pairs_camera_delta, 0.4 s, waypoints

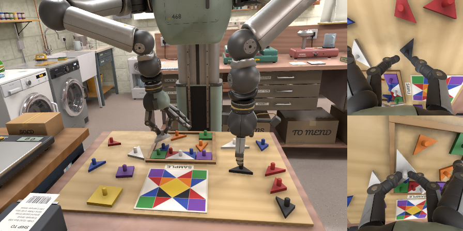R -42 51 904, 16 92 37, 99 -16 -2, 9, tips 0 -15 145, 23 95 135, 0 12 147, -23 95 135. L 194 115 729, 9 89 45, -31 46 -83, 23, tips 0 21 145, 23 -102 129, 0 -19 147, -23 -103 129. Base. Camera 1243, -6 -93 -36

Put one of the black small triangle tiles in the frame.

R: position x=+0 y=+0 z=+0 rotation rx=-0.1 ry=-0.2 rz=-0.1 grip=-9 thumb thumb_x=+0 thumb_y=+2 thumb_z=+0 index index_x=+0 index_y=+0 index_z=+0 middle middle_x=+0 middle_y=-4 middle_z=-2 ring ring_x=+0 ring_y=+4 ring_z=-3 | L: position x=+3 y=+1 z=-1 rotation rx=-0.1 ry=+0.1 rz=-0.2 grip=+1 thumb thumb_x=+0 thumb_y=+0 thumb_z=+0 index index_x=+0 index_y=+1 index_z=+0 middle middle_x=+0 middle_y=+0 middle_z=+0 ring ring_x=+0 ring_y=+0 ring_z=+0 | base forward=+0 left=+0 turn_left=+0.0
